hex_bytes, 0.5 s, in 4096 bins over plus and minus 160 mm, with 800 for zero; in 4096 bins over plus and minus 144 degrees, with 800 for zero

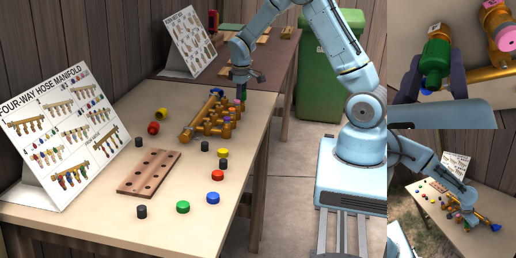R 173 593 1516, 0 100 1, -48 1 -88, 36. Camera 662, 0 44 90, 100 0 0

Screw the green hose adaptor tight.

73B7778068067FCB87A13
